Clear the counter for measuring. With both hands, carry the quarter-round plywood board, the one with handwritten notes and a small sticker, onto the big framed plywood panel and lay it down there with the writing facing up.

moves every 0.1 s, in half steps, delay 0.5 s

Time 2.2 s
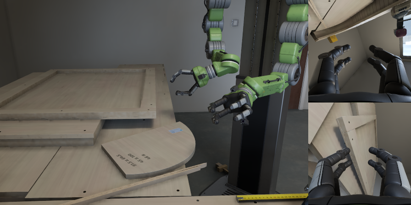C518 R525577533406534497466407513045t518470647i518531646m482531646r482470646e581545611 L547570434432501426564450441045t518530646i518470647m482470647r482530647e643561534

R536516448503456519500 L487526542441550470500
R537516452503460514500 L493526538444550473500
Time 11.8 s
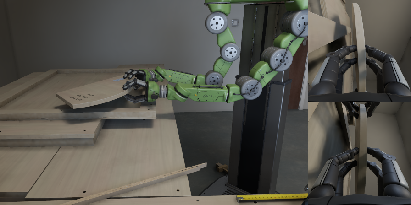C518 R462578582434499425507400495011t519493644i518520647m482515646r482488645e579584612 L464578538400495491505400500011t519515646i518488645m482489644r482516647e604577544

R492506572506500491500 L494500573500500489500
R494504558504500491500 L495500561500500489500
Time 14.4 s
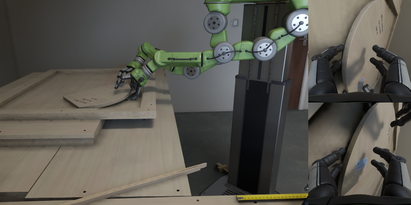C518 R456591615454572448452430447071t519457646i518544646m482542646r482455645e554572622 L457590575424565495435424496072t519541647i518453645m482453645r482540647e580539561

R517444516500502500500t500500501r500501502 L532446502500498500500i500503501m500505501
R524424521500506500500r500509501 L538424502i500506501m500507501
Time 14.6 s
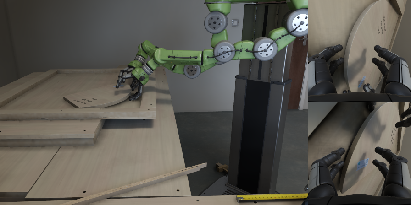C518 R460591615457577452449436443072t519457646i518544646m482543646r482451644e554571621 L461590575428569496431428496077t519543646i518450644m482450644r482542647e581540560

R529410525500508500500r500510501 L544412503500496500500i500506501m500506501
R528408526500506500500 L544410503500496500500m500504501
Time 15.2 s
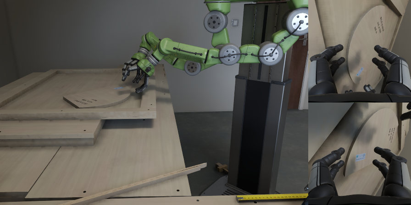C518 R465577620457578455446437444071t519457647i518543647m482543646r482453646e555565622 L469576575430571495429430495072t519543646i518454646m482455646r482543647e588542560

L503496499
R503498499
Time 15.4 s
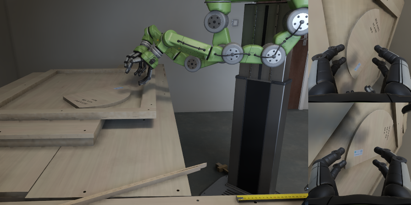C518 R468566623455578456444437445071t519457647i518543647m482543646r482456646e555561623 L474566576430571494429429494071t519543646i518456647m482456647r482543647e590541560

hold
hold
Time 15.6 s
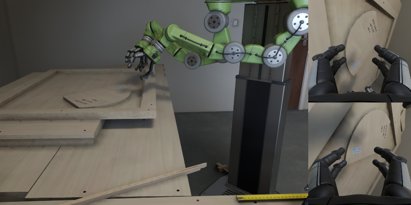C518 R469563624455578456444437446071t519457647i518543647m482543646r482457646e554558624 L475563576430571493430429493070t519543646i518456647m482457647r482543647e591540560

R506498500
L504498500
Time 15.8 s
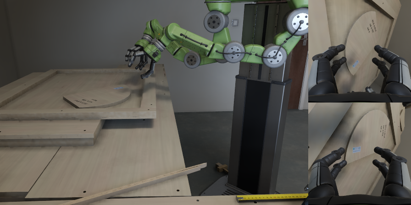C518 R469563624455578456444437446071t519457647i518543647m482543646r482457646e554558624 L475563576430571493429430493070t519543646i518457647m482457647r482543647e591540560

R504496500
L504498500
L504498500
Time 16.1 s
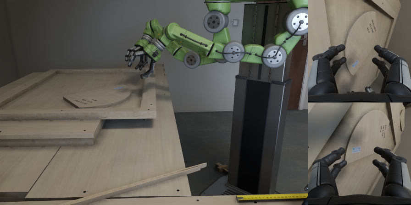C518 R469563624455578456444437446071t519457647i518543647m482543646r482457646e554558624 L475563576430571493429430493070t519543646i518457647m482457647r482543647e591540560

hold
hold
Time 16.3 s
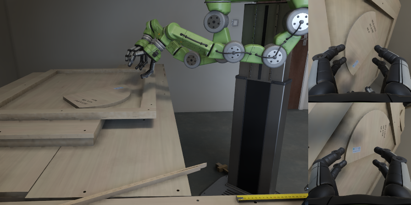C518 R469563624455578456444437446071t519457647i518543647m482543646r482457646e555558624 L475563576430571493429430493070t519543646i518457647m482457647r482543647e591540560

hold
hold
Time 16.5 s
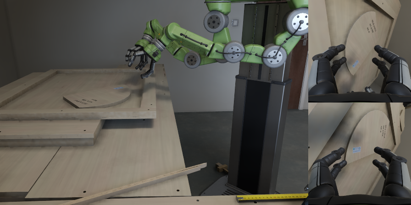C518 R469563624455578456444437446071t519457647i518543647m482543646r482457646e555558624 L475563576430571493429430493070t519543646i518457647m482457647r482543647e591540560

hold
hold
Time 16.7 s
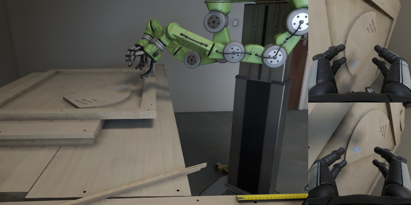C518 R469563624455578456444437446071t519457647i518543647m482543646r482457646e555558624 L476563576430571493429430493070t519543646i518457647m482457647r482543647e591540560

hold
hold
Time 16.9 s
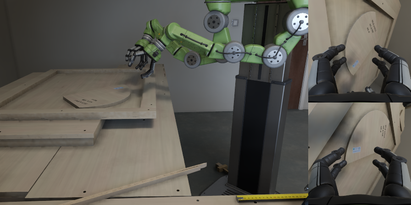C518 R469563624455578456444437446071t519457647i518543647m482543646r482457646e555558624 L476563576430571493429430493070t519543646i518457647m482457647r482543647e591540560

hold
hold
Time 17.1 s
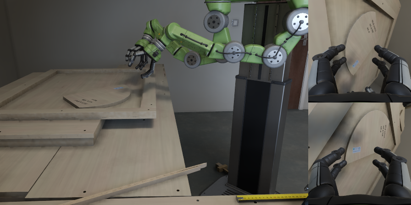C518 R469563624455578456444437446071t519457647i518543647m482543646r482457646e555558624 L476563576430571493429430493070t519543646i518457647m482457647r482543647e591540560

hold
hold
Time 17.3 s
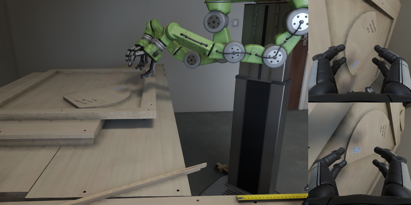C518 R469563624455578456444437446071t519457647i518543647m482543646r482457646e555558624 L476563576430571493429430493070t519543646i518457647m482457647r482543647e591540560

done
